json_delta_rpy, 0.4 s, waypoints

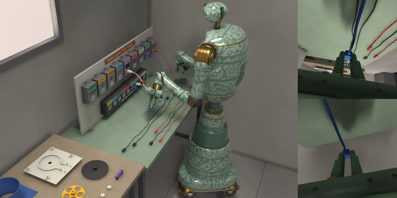R 341 -340 111, -3 -65 -76, 100 -3 -1, 15. L 357 328 111, 7 64 -76, -99 10 0, 15. Base. Camera -436 2036 1290, 37 -78 -51, -90 -43 0

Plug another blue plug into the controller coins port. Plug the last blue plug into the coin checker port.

{"right": {"position": {"x": 0.0, "y": 1.8, "z": 0.8}, "rotation": {"roll": -0.1, "pitch": 0.0, "yaw": 0.0}, "grip": 0.00}, "left": {"position": {"x": -0.6, "y": 1.7, "z": -0.3}, "rotation": {"roll": -0.1, "pitch": 0.0, "yaw": 0.0}, "grip": 0.00}, "base": {"forward": 1.1, "left": 46.0, "turn_left": 0.0}}
